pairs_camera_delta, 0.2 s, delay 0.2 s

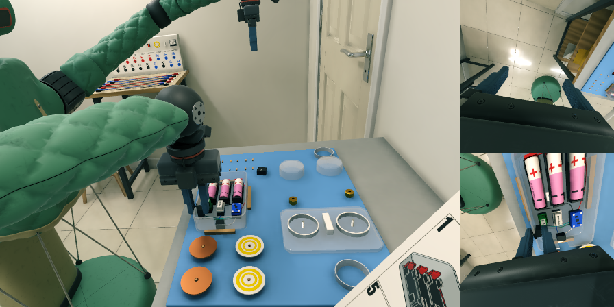R -65 110 577, 11 87 48, 99 -6 -11, 19. L 80 -375 969, 11 87 48, -4 48 -87, 110. Base. Camera 402, -11 -87 -48

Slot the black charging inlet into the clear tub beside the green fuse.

R: position x=+0 y=-1 z=-1 rotation rx=-0.1 ry=+0.0 rz=-0.1 grip=+15 | L: position x=-1 y=-1 z=-1 rotation rx=+0.0 ry=+0.0 rz=-0.1 | base forward=+0 left=+0 turn_left=+0.0
